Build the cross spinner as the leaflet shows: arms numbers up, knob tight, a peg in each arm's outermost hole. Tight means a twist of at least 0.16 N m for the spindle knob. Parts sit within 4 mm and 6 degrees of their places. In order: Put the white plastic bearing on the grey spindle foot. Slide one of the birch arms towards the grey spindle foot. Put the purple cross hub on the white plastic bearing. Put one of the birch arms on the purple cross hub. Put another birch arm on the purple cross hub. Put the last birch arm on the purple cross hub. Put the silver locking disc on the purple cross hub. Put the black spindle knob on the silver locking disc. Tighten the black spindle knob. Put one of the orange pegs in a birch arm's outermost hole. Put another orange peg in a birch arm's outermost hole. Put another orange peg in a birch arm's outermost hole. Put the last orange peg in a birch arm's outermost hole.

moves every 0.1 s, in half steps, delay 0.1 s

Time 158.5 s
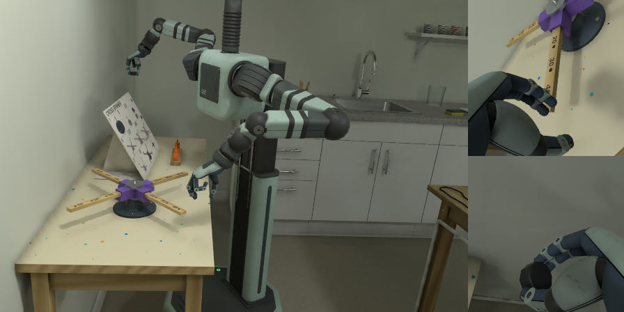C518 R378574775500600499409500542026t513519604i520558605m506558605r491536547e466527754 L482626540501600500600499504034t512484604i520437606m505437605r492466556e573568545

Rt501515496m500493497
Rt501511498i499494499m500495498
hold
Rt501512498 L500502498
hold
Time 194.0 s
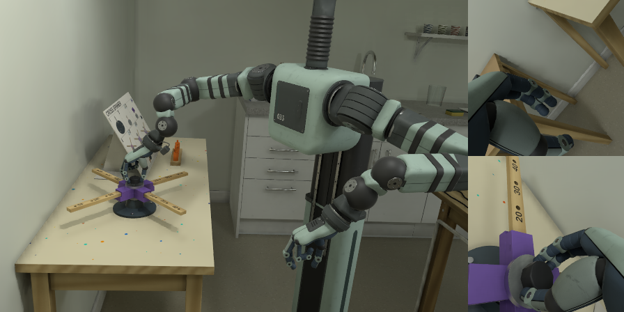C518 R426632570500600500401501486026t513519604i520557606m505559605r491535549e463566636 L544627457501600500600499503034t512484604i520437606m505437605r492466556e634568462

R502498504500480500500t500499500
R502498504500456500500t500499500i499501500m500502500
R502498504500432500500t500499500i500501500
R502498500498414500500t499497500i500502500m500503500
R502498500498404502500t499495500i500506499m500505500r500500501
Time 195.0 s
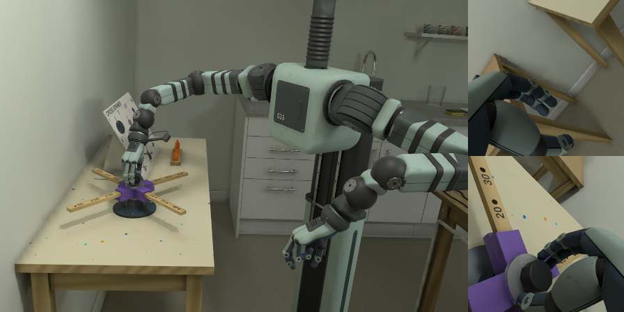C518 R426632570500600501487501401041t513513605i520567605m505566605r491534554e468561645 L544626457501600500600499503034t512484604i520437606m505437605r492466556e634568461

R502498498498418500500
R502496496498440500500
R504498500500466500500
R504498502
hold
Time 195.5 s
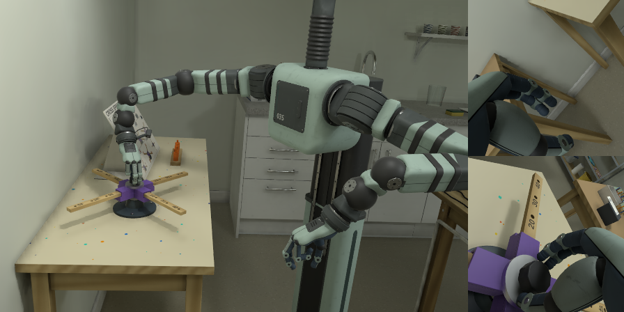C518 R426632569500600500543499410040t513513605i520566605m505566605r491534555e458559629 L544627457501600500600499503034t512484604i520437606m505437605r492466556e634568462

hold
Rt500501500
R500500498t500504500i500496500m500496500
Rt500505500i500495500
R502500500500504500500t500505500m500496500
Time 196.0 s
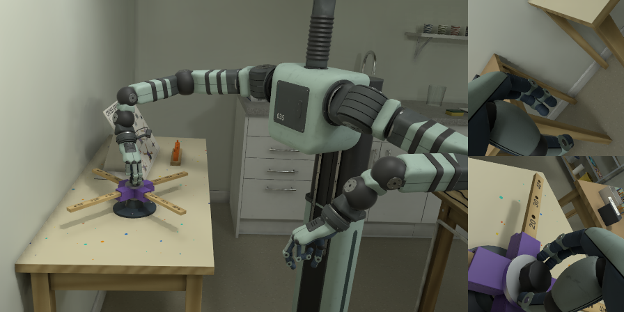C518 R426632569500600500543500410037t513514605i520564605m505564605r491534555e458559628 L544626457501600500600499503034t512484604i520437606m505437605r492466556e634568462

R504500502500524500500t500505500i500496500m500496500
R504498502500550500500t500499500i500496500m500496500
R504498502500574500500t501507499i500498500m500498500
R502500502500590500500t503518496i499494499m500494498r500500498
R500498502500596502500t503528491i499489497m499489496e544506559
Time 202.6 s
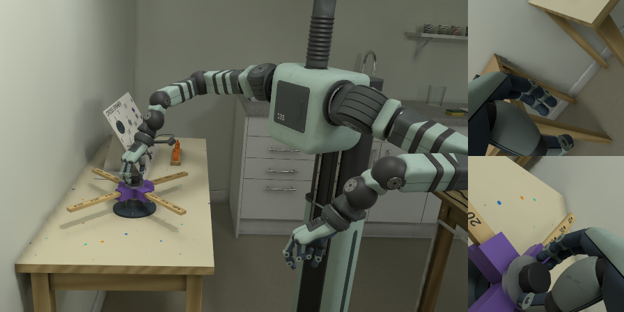C518 R426632570500600501452501412041t512513605i520566605m505567605r491535550e470561647 L544626457501600500600499503034t512484604i520437606m505437605r492466556e634568461

R502498500498400500500t501500500r500500504
R504500500500402500500
R502496498500418500500
R502496498500440500500
R504498500500466500500
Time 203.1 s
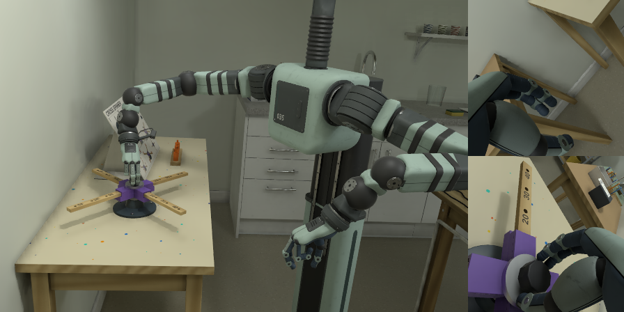C518 R425632569500600500533500406041t513512605i520566605m506566605r491534555e461560633 L544626457501600500600499503034t512484604i520437606m505437605r492466556e634568461

R504498502500486500500
hold
hold
Rt500501500i500499500
Rt500504500i500496500m500496500
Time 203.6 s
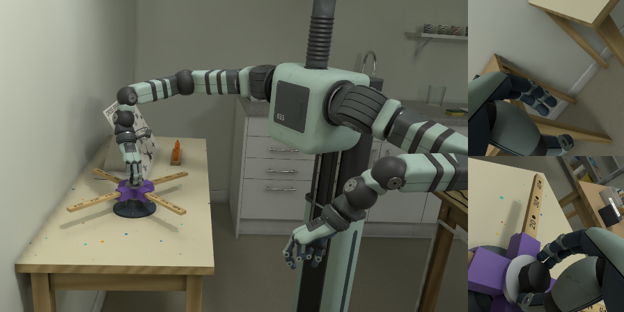C518 R426632569500600500543500410041t513512605i520566605m506566605r491534555e458559628 L544626457501600500600499503034t512484604i520437606m505437605r492466556e635568462

R502498500500502500500t500505500i500495500m500495500
R502498500500506500500t500505500i500495500m500495500
R502500502500526500500t500505500i500495500m500495500
R502500502500548500500t500504499i500499500m500499500
R504498502500572500500t501513497i500496499m499496498r500500499
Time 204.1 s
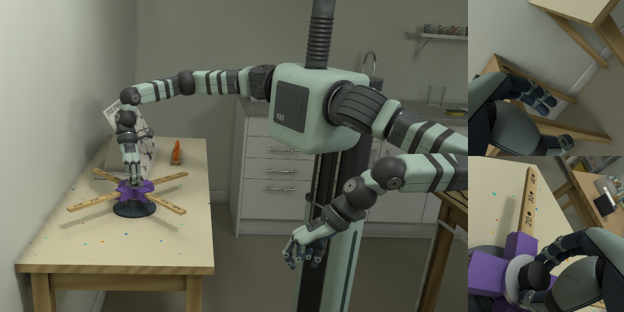C518 R425632569500600500530500405030t512517605i520559605m506560605r491534555e459559631 L544627457501600500600499503034t512484604i520437606m505437605r492466556e634568462

R504498500500590500500t503522493i499491497m499492496r500500498
R504498500500596500500t504526492i499488497m499490496
R504496498498598500500m500491497r500500498e532504540
R502496496498600502500t506525492i498486497m500489497r500500498
R502496496500600502500t506524492r500500498
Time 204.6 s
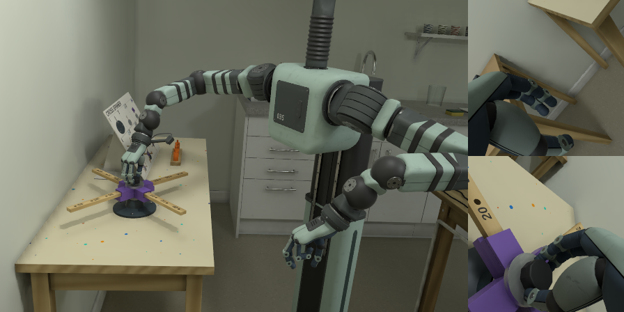C518 R426632570501600501449501414024t509521604i520559605m505558604r491534553e470561647 L544626457501600500600499503034t512484604i520437606m505437605r492466556e634568462

R502496498500594500500t506521494i498489497m500492498r500500498
R502498498498590500500t505515496i499492498m500495498r500500498
R502498498500576502500t505510498i499495499m500497500r500500498e466524446
R502498498502556502500t504507499i499497499m500499500r500501498
R500496498500532500500t504505499i499497499m500499500r500501498
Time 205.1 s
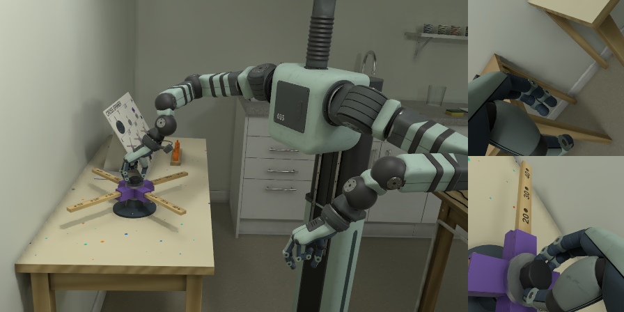C518 R426632570500600500403500477026t510520604i520559605m505558605r491534550e466564641 L544626457501600500600499503034t512484604i520437606m505437605r492466556e634568461

R500498498500512500500t504504499i500497499
Rt504507499i500496499
Rt504512498i499494499m500497499
Rt503513497m500496498
R500496498t501505499i500497499m500498499
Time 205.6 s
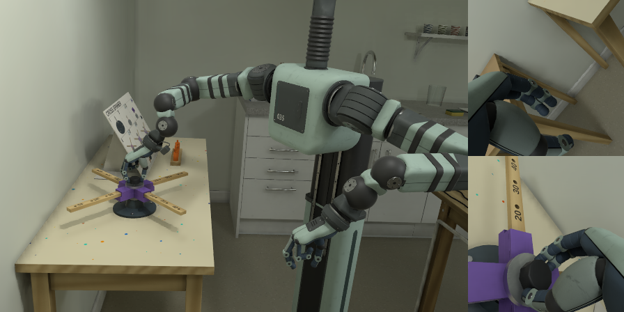C518 R426632570500600500401500486026t511519604i520559605m505558605r491535548e463565636 L544626457501600500600499503034t512484604i520437606m505437605r492466556e634568461

R500494498500498500500t500499500i501500500m500501500
R500496498500480500500t500498500i500501500
R500496496500454500500i500501500m500501500
R502496500502430500500t501499500i500502500m500501500
R502498500500412500500t501498500i500503500m500503500
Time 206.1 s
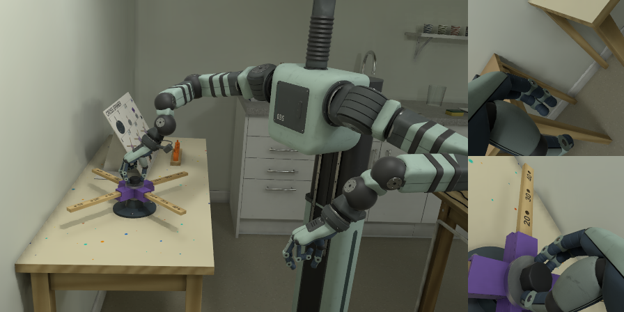C518 R426632569501600500407501464030t511516604i520560605m505559605r491535548e466564641 L544627457501600500600499503034t512484604i520437606m505437605r492466556e634568461

R502498500498404502500t500495500i500505500m500507500r500500502
R500498500498400502500t501496500r500499504e509496511
R500500502500400500500t501498500i500503500m500504500r500499505
R502500502500402500500r500499504
R502498500500402500500r500500503
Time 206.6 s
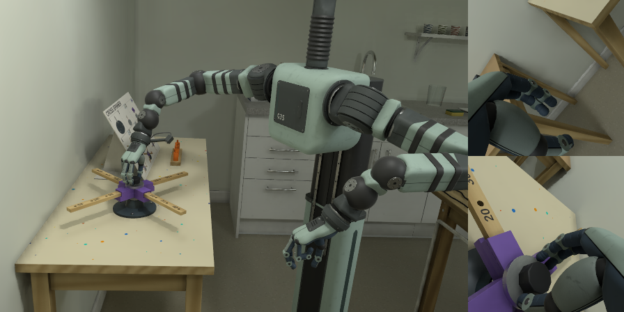C518 R425631570500600500471500404040t512513604i520565605m505566605r491534552e469561646 L544626457501600500600499503034t512484604i520437606m505437605r492466556e634568461

R502498498500402500500r500500502
R502498498500420500500m501500500r500500502
R502496498500442500500e466492432
R504498500500468500500
R504498500500488500500
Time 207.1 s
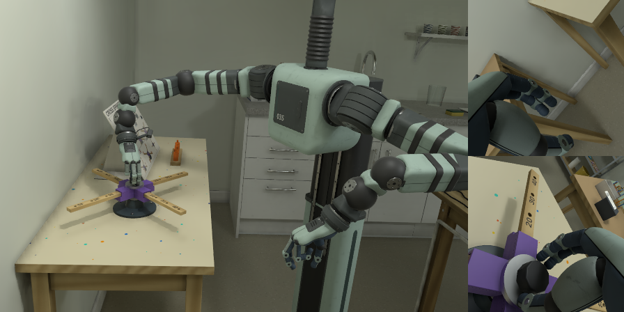C518 R425631569500600500541500409040t512513604i520565605m506566605r491534555e459559630 L544627457501600500600499503034t512484604i520437606m505437605r492466556e634568461

hold
hold
R502500502t501501500i500499500
R502502502t501505500i500496500m500496500
Ri500495500
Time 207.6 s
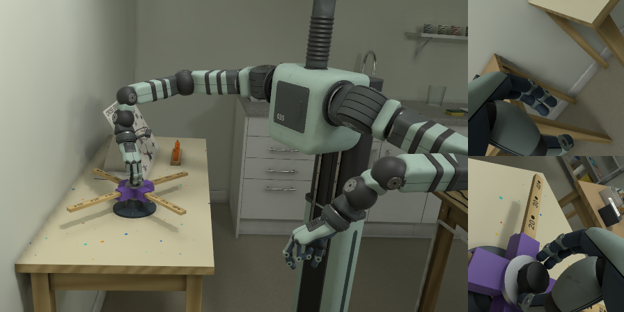C518 R426631569500600500543500410040t512513604i520565605m506566605r491534555e458559628 L544626457501600500600499503034t512484604i520437606m505437605r492466556e634568462

R502500502500506500500t500505500i500495500m500496500
R502500502500526500500t500499500i500496500m500496500
R504500502500550500500t500499500i500497500m500496500
R504498502500572500500t500503500i500499500m499500500
R502498504500590502500t501516497i499494499m499495499r500500498
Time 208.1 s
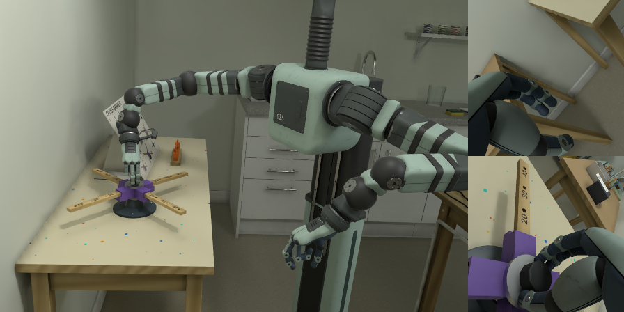C518 R426632569501600501518500402031t513515604i520559605m506559605r491534555e461560634 L544627457501600500600499503034t512484604i520437606m505437605r492466556e634568462

R502498502500598502500t502527492i498488497m499490496
R500498500498598500500t503529489i498485495m500487495r500500497e530504538
R498498500498598500500t503525491
R498496500498598500500t503523492i498486496m500488496r500500498
R500496502500594500500t503521494i498488497m500489497r500500498
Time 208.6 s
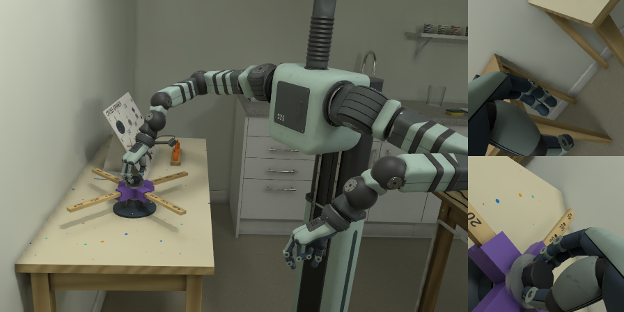C518 R426632570501600500433501425025t512521604i521557605m505559604r491534552e470561648 L544626457501600500600499503034t512484604i520437606m505437605r492466556e634568461

R500498502500590500500t502517496i498491498m500493498r500500498e473522459
R500498504500574500500t502510498i499494499m500496499r500500498
R500498504500556500500t502506499i499496499m500498499r500501498
R500498504500534500500t502504499i499497499r500501498
Rt501503500m500499500
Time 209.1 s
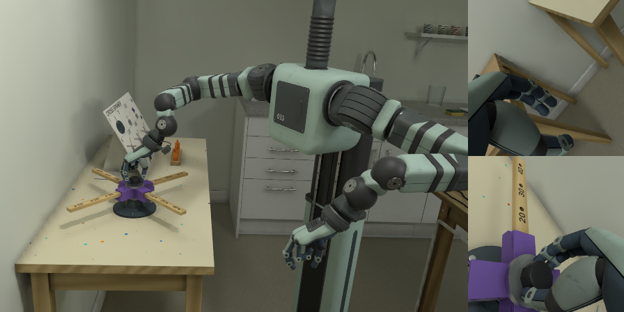C518 R426632570501600500401500483027t512519604i520558605m505559605r491535549e464565638 L544627457501600500600499503034t512484604i520437606m505437605r492466556e634568461

Rt501506499m500498500r500501500
Rt501510498i499495499m500497499
Rr500501500
Rt500504500i500498500m500499500r500500499
R500496504502498500500t500499500i500501500m500501500r500499500
R502496504502480500500t500499500r500499500
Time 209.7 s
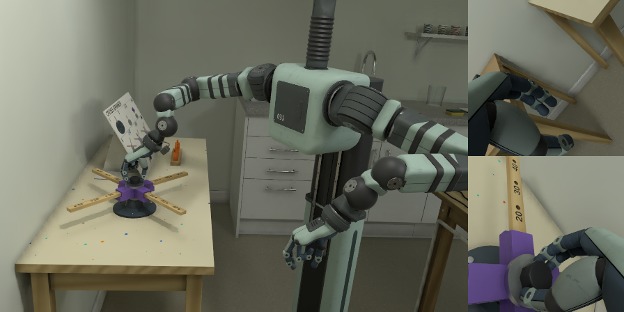C518 R426632570501600500401501486028t513518605i521558605m505559605r491536548e463565636 L544627457501600500600499503034t512484604i520437606m505437605r492466556e634568462

R502498502500456500500t500499500m500501500
R502498502498430500500t499499500i500501500m500502500
R502498502498410500500t499497500i500502500m500503500
R502498500498402502500t499495500i500506500m500505500r500500501
R502498498498400502500t500496500i499507500r500499504e509498511
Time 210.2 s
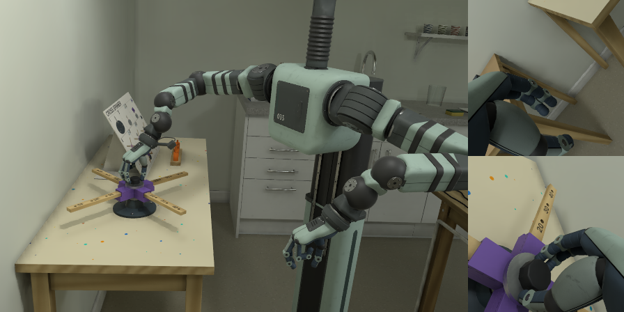C518 R426632570501600501424501435034t513515605i520562605m505562605r491535549e469561646 L544626457501600500600499503034t512484604i520437606m505437605r492466556e634568462

R500498498500400502500m500503500r500499505
R502500500500400500500i500501500r500499505
R500498500498402500500t500501500
R502498500498404500500
R502496498500420500500i500499500r500500501
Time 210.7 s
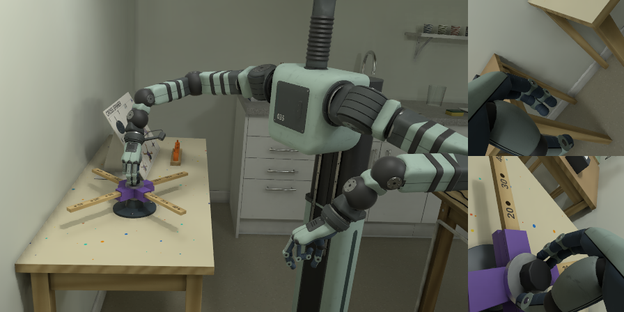C518 R425632570500600500507500400041t513512605i520566605m505566605r491534555e466561642 L544626457501600500600499503034t512484604i520437606m505437605r492466556e634568461

R502496496500442500500
R504498500500468500500
R504498502500488502500
hold
R502498502500500500500
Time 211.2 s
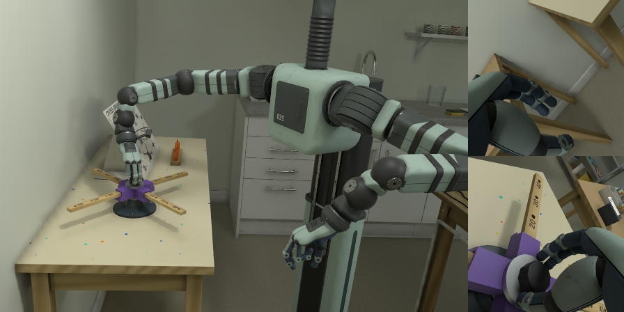C518 R426631570500600500543500410040t513513605i520566606m505566605r491534555e458559629 L544627457501600500600499503034t512484604i520437606m505437605r492466556e634568462

hold
Rt500502500i500498500m500499500
R502500498t500505500i500495500m500496500
R502500498t500505500i500494500m500495500
R502500498t500505500i500494500m500495500
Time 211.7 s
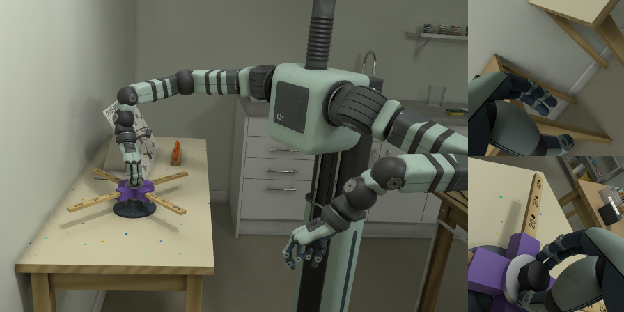C518 R426632569500600500543500410035t513516605i520563606m505563605r491534555e458558628 L544627457501600500600499503034t512484604i520437606m505437605r492466556e634568461

R502500498500502500500t500500499m500495500
R502500500500520500500t500507498i499497499m500498499
R502498500500544500500t501519495i499493498m500494498r500500498
R502498502500570500500t502527492i499489497m500491497
R502498502500588500500t504527492i499488497m499491497r500500497
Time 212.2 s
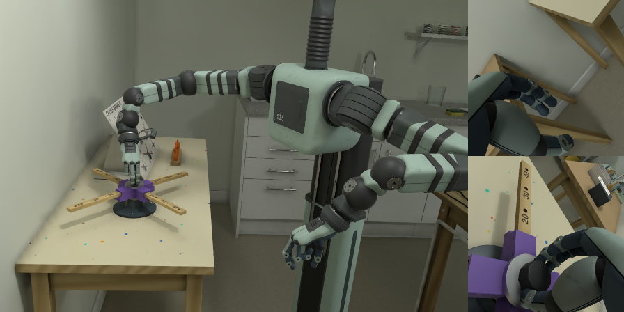C518 R425632569500600501521501402026t511519604i520558605m505558604r491534554e461560634 L544627457501600500600499503034t512484604i520437606m505437605r492466556e634568461

R504496500500596500500t505527491i498487496m499491496e542506559
R502496498500598500500t505523493i498488497m499492497r500500498
R502498498498598502500t505519494i498491497m500494497r500500498
R502498498498598502500t505515496i499493498m501496498r500500498
R502498498500594500500t504511497i499495499m501498499r500500498
